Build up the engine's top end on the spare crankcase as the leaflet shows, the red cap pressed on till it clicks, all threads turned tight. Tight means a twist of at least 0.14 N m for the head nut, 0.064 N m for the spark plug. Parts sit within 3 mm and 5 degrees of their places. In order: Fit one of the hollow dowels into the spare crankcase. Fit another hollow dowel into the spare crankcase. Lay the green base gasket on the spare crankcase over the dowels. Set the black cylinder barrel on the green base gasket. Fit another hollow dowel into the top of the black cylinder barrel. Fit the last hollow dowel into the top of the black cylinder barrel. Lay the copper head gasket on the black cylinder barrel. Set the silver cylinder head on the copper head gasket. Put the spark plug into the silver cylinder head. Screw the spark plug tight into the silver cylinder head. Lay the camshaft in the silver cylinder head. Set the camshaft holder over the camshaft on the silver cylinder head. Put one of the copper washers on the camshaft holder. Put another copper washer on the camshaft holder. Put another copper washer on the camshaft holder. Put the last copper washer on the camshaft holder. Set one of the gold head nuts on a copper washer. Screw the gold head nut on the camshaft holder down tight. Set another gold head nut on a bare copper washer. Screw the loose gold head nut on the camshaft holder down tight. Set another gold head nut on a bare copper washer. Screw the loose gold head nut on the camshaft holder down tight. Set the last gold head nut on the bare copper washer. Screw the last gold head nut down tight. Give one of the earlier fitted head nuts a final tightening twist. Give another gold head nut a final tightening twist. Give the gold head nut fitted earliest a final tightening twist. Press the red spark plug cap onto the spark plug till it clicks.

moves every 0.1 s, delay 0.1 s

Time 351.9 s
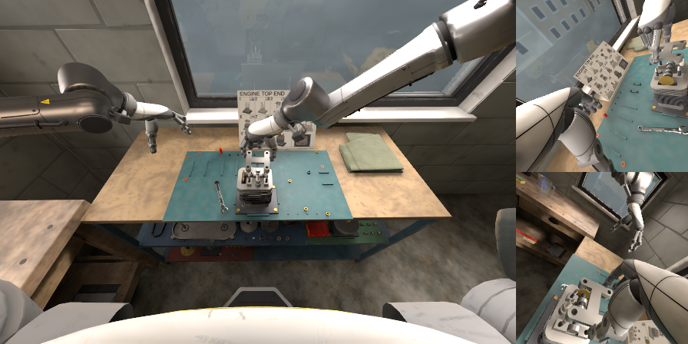C550 R499602353496600501402496520049t511506634i516594635m507548568r489547560e590502320 L428594364500600500442500419104t508513632i525385634m507385634r489384630e354530278 E500550

R501503500497498500500t501526498
R501505500496497500500t501526498
R501507499495497500500t501526498
R501508499t501526498
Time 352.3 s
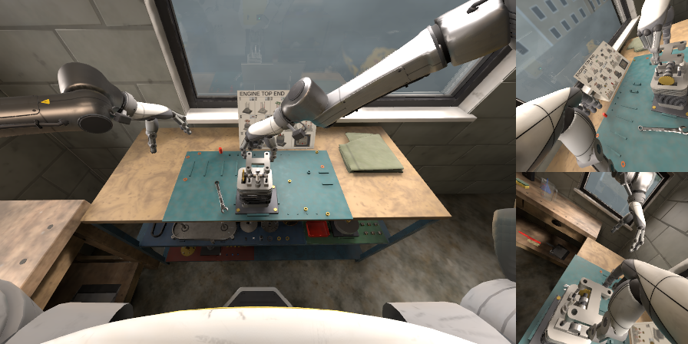C550 R499604353497600496401497517049t511506634i516594635m507548568r489547560e590505322 L428594364500600500442500419104t508513632i525385634m507385634r489384630e354530278 E500550

R501506499498499501500t501526498
Rt501526498
R501500499t501526498
Rt501526498
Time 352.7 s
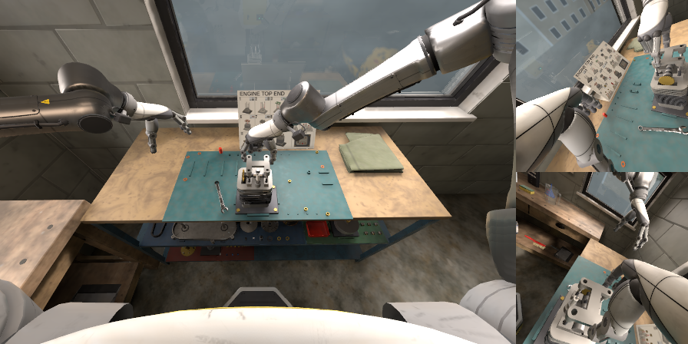C550 R499607353496600493401497516049t511506634i516594635m507548568r489547560e590507323 L428594364500600500442500419104t508513632i525385634m507385634r489384630e354530278 E500550

Rt500526498
Rt500526498
Rt500526498
R501501499501501499500t500526498
R501503499t500526498
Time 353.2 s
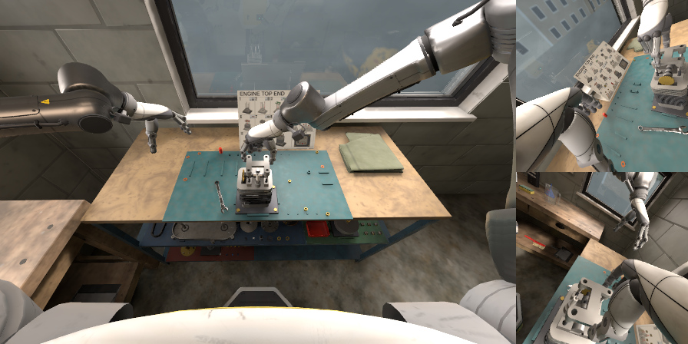C550 R499607353497600493401498516049t511506634i516594635m507548568r489547560e589507323 L428594364500600500442500419104t508513632i525385634m507385634r489384630e354530278 E500550

R501504499500501500500t500526498
R501504499t500526498
R502504499t500526498
R502505499t500526498
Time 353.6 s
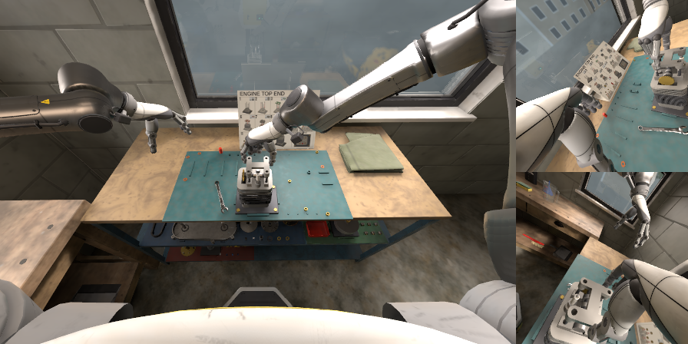C550 R499609353497600493401498517049t511506634i516594635m507548568r489547560e589509324 L428594364500600500442500419104t508513632i525385634m507385634r489384630e354530278 E500550

R501505499t500526498
R500504498t500526498
R501504498t500526498
R501504499t500526498
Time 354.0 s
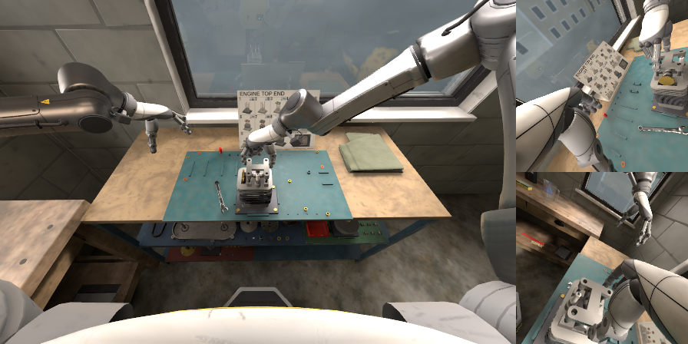C550 R499612353497600493401498517049t511506634i516594635m507548568r489547560e589511325 L428594364500600500442500419104t508513632i525385634m507385634r489384630e354530278 E500550

R501504499t500526498
R501504499t500526498
R501505498t500526498
R501505498t500526498i502474498
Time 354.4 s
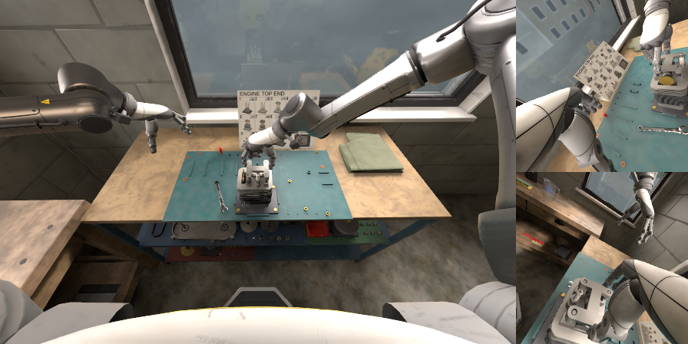C550 R499614353497600493401498517049t511506634i516594635m507548568r489547560e589512326 L428594364500600500442500419104t508513632i525385634m507385634r489384630e354530278 E500550

R502504499t500526498
R501504499t500526498
R501504499t500527498
R501505499t500527498
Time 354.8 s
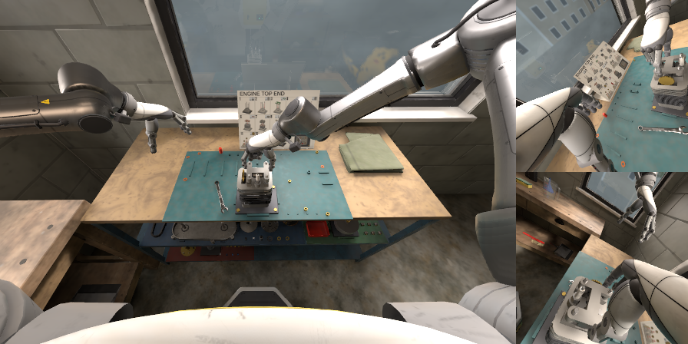C550 R499616353497600493401498517049t511506634i517594635m507548568r489547560e589514326 L428594364500600500442500419104t508513632i525385634m507385634r489384630e354530278 E500550

R501505499t500527498
R501504498t500528497i502473497
Rt500529497
R501499499t500529497
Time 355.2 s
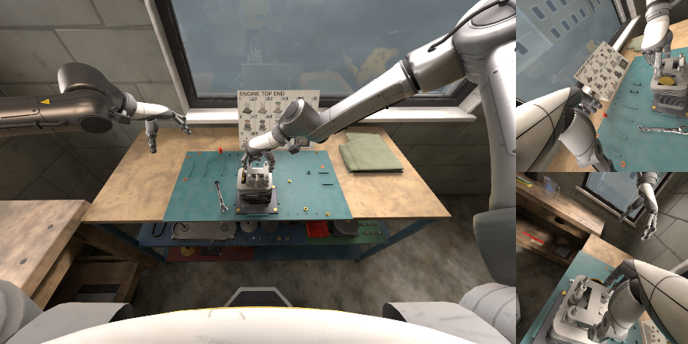C550 R499618353496600494402498517049t511506634i517594635m507548568r489547560e589516327 L428594364500600500442500419104t508513632i525385634m507385634r489384630e354530278 E500550

Rt500528497
Rt500528497
Rt500528497
Rt500528497
Rt500528497
Rt500527498i501474498
Rt500513500i500488500
Rt500499500i500501500
hold
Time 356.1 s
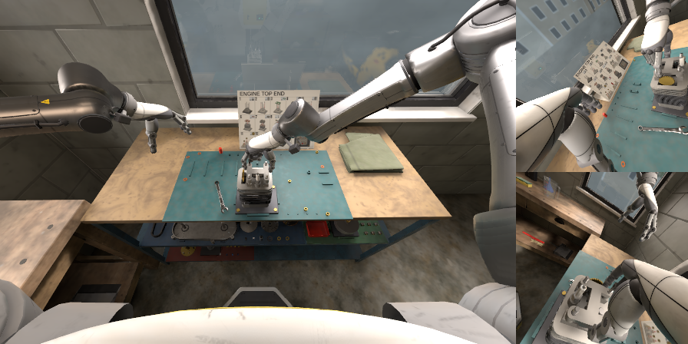C550 R499617353496600493401498517050t511505634i516595635m507548568r489547560e589515327 L428594364500600500442500419104t508513632i525385634m507385634r489384630e354530278 E500550

hold
R501500498t500501500i500501500
Rt500499500i500502500
Rt499497500i500505500
Ri501505500
Ri501506500
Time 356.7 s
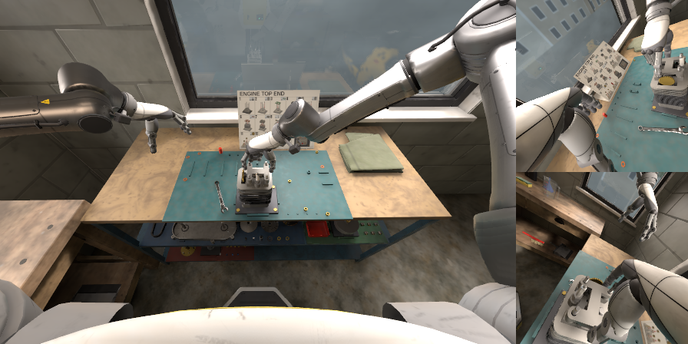C550 R499617353496600493402498517055t511501634i516596635m507548568r489547560e589515327 L428594364500600500442500419104t508513632i525385634m507385634r489384630e354530278 E500550

Ri501506500
R500495499t500501500
R500488499i501507499
R500482499
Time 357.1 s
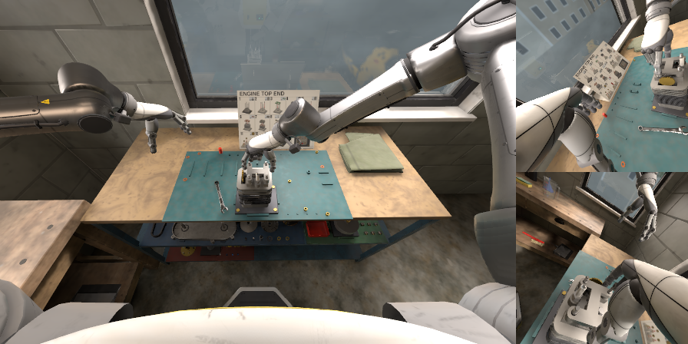C550 R499615353496600493401498517058t510501634i518603635m507548568r489547560e589514326 L428594364500600500442500419104t508513632i525385634m507385634r489384630e354530278 E500550

R501481498t500501500i499500500m500499505r500498504
R501486498i499497500m500498508r500499505
R501493499m500499509r500499506
Rt500501500m500500507r500499506
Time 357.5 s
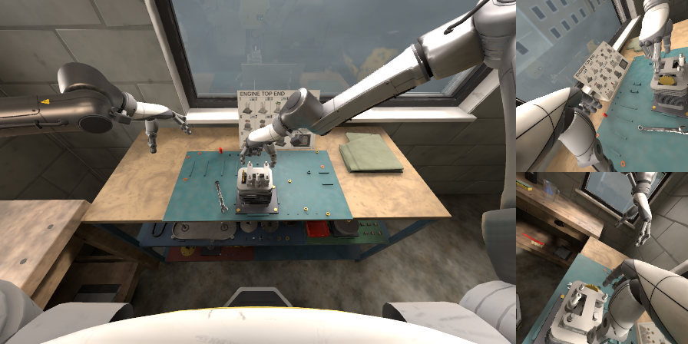C550 R499610353496600493402498517056t511501634i517601635m507547575r489546565e589509325 L428594364500600500442500419104t508513632i525385634m507385634r489384630e354530278 E500550

Rm500500505r500499505
Ri499499500m500500503r500498504
hold
hold
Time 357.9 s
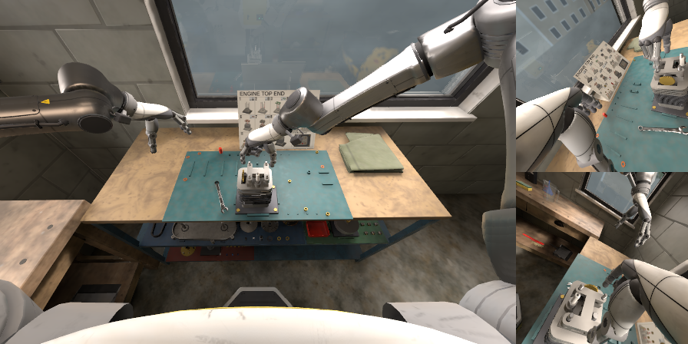C550 R499610353497600493401498517055t511502634i516600635m507547580r489543571e589509324 L428594364500600500442500419104t508513632i525385634m507385634r489384630e354530278 E500550

Li499500500m499509500r499503501
Lt500499500i496501500m498532494r498522500
Lt500498501i493502501m499561469r499561482
Lt500498501i493502501m501556451r500567455
Lt500498501m502533459r501545447
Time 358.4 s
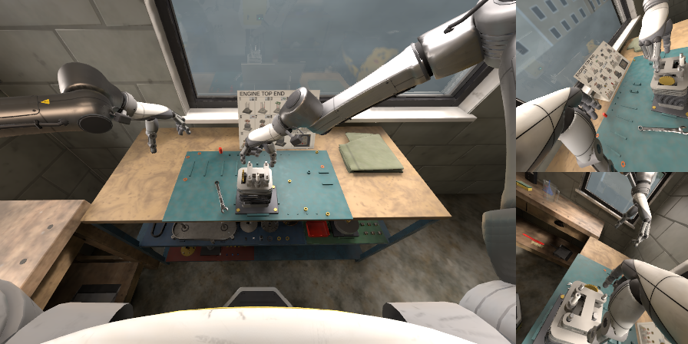C550 R499610353497600493401498517055t511502634i516599635m507547580r489543571e589509324 L428594364500600500442500419086t509512632i519386634m504434617r488428623e354530278 E500550

Lr501516463
Lm500502492
Lm500501494r501501493
R502498499 L501501499500499500500t500498501i499503501r501499495
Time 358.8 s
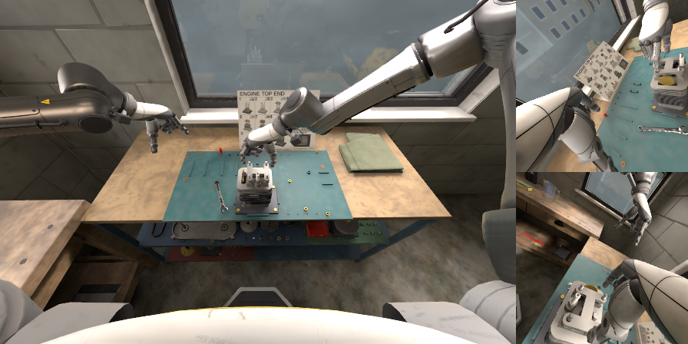C550 R499610353497600493401498517055t511502634i516599635m507547580r489543571e589509324 L428594364500600500442500419073t509510633i517389635m506453584r489458576e354530278 E500550

R506492499 L499507500500496500500t501495501i500506501
R512487500501500500500 L497516502500491500500t502491501i500509501
R526484502 L493529505501484500500t502490500i500510500
R540484504501500499500 L490540507501479500500i500510499
